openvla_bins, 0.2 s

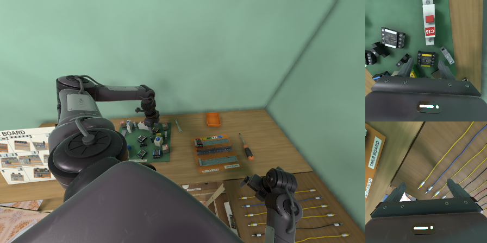R 334 341 570, 0 67 74, 73 51 -46, 110. L -194 43 840, -1 67 74, 35 -69 63, 65. Base. Head 43 48. Camera 712, 0 -67 -75

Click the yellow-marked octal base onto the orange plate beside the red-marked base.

128 128 128 128 128 128 255 128 139 140 128 128 128 151 128 128 128 128 128
